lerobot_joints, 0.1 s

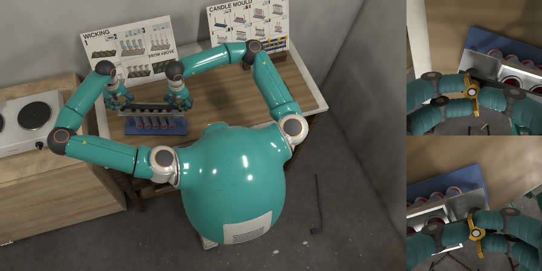R joints 116 22 -73 94 -75 90 39, 341 111 1047, 1 1 -100, -53 -85 -1, 5, tips 0 -13 129, 12 7 130, -12 11 131. L joints 104 93 -82 111 -72 89 -52, 411 347 1051, 0 0 -100, -3 -100 0, 5, tips 0 12 129, 12 -13 131, -12 -7 130. Torso joints 470. Base. Camera -417 200 2193, 46 -11 -88, -27 -96 -2
{"right_j1.pos": 116.0, "right_j2.pos": 22.0, "right_j3.pos": -72.8, "right_j4.pos": 94.2, "right_j5.pos": -75.5, "right_j6.pos": 89.6, "right_j7.pos": 39.4, "right_grip.pos": 4, "right_thumb_x.pos": 0.0, "right_thumb_y.pos": -12.5, "right_thumb_z.pos": 129.1, "right_index_x.pos": 11.5, "right_index_y.pos": 7.2, "right_index_z.pos": 130.0, "right_middle_x.pos": -11.5, "right_middle_y.pos": 11.5, "right_middle_z.pos": 130.6, "left_j1.pos": 103.9, "left_j2.pos": 92.9, "left_j3.pos": -82.2, "left_j4.pos": 111.0, "left_j5.pos": -72.3, "left_j6.pos": 88.9, "left_j7.pos": -51.9, "left_grip.pos": 4, "left_thumb_x.pos": 0.0, "left_thumb_y.pos": 11.6, "left_thumb_z.pos": 128.9, "left_index_x.pos": 11.5, "left_index_y.pos": -12.8, "left_index_z.pos": 131.4, "left_middle_x.pos": -11.5, "left_middle_y.pos": -7.1, "left_middle_z.pos": 129.7, "t1.pos": 470.5, "forward.pos": 0.0, "left.pos": 0.0, "turn_left.pos": 0.0}

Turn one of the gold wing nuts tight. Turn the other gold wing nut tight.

{"right_j1.pos": 116.2, "right_j2.pos": 21.8, "right_j3.pos": -72.7, "right_j4.pos": 94.0, "right_j5.pos": -75.5, "right_j6.pos": 89.5, "right_j7.pos": 39.1, "right_grip.pos": 6, "right_thumb_x.pos": 0.0, "right_thumb_y.pos": -14.5, "right_thumb_z.pos": 129.1, "right_index_x.pos": 11.5, "right_index_y.pos": 9.2, "right_index_z.pos": 130.0, "right_middle_x.pos": -11.5, "right_middle_y.pos": 13.5, "right_middle_z.pos": 130.6, "left_j1.pos": 103.9, "left_j2.pos": 92.6, "left_j3.pos": -82.2, "left_j4.pos": 110.8, "left_j5.pos": -72.5, "left_j6.pos": 88.6, "left_j7.pos": -51.7, "left_grip.pos": 6, "left_thumb_x.pos": 0.0, "left_thumb_y.pos": 13.6, "left_thumb_z.pos": 128.9, "left_index_x.pos": 11.5, "left_index_y.pos": -14.8, "left_index_z.pos": 131.4, "left_middle_x.pos": -11.5, "left_middle_y.pos": -9.1, "left_middle_z.pos": 129.7, "t1.pos": 470.3, "forward.pos": -0.1, "left.pos": -0.2, "turn_left.pos": 0.0}
